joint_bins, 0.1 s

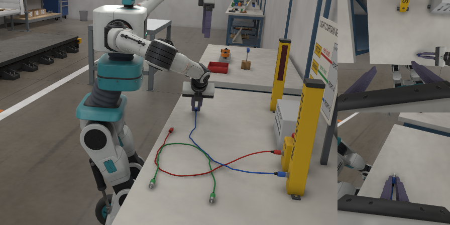R joints 90 59 -113 118 -73 36 -45, 384 -99 28, 3 64 -77, 100 -5 0, 13. L joints 132 28 -103 90 -53 98 -120, 423 122 326, 0 0 -100, 0 -100 0, 128. Torso joints 360. Base. Camera 239 -1685 573, 1 94 -34, 100 0 5

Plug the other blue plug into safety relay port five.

134 135 131 131 129 133 135 1 128 128 128 128 128 128 128 255 128 128 128 128
